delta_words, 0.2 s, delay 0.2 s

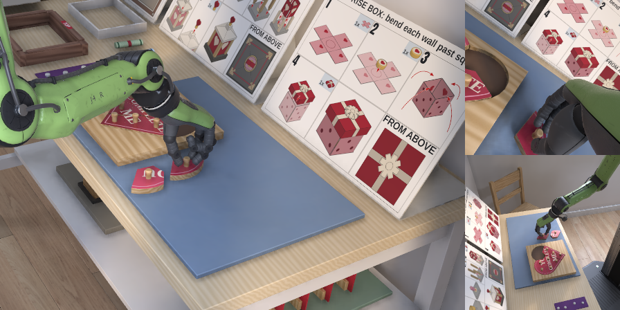R -15 755 1158, 2 100 -1, 86 -1 50, 15, tips 15 32 124, 24 62 125, 7 62 126, -10 40 66. Base. Camera 795, 5 54 84, 100 -9 0

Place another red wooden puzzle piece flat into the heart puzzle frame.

R away 1 tipnear 1 ccw 2 tipright 1 close 2t500502500i500498500m500498500r500500499
